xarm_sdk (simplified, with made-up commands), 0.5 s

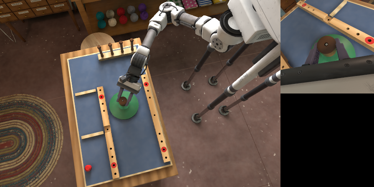R 756 125 89, 52 63 -58, 77 -63 0, 40. Base. Camera 732 425 1062, -7 -31 -95, -97 22 0
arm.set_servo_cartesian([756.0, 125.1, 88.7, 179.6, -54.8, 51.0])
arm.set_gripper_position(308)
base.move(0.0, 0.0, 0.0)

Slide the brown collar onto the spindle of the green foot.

arm.set_servo_cartesian([755.3, 126.3, 74.4, 179.8, -54.8, 50.9])
arm.set_gripper_position(234)
